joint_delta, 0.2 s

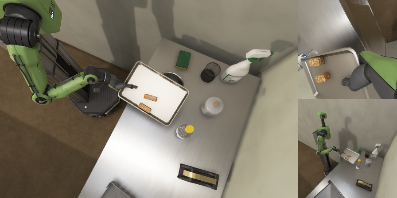R joints -16 25 132 -56 -161, 483 -279 132, 99 -3 13, 13 -13 -98, 0, tips 19 42 124, 21 56 126, 5 50 124, -11 45 119. Torso joints 920. Camera 543 -582 1024, 1 26 -97, 100 0 1

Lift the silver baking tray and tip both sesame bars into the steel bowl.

R541426480524443500t498538477i497468482m500493496r500499500
